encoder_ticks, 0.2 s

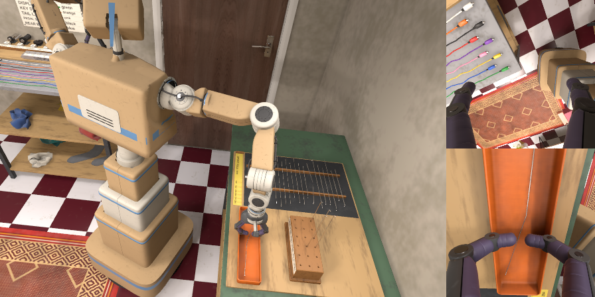R joints 137 78 77 89 59 9 -14, -104 -652 30, 0 0 -100, -39 92 0, 10, tips 0 -14 131, 0 13 131. L joints -21 132 19 104 -70 34 -145, 349 467 245, 0 0 -100, -1 -100 0, 126, tips 0 75 146, 0 -74 147. Torso joints 541. Base. Camera -744 -770 1030, 68 28 -68, 46 -88 9
3601,2936,2922,3066,2714,2145,1888,10,0,-14,131,0,13,131,1806,3545,2259,3227,1254,2436,395,126,0,75,146,0,-74,147,541,0,0,2048

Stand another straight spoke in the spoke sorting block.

3597,2925,2902,3075,2738,2147,1888,10,0,-13,131,0,13,131,1806,3545,2259,3227,1255,2436,395,126,0,75,146,0,-74,147,541,0,0,2048
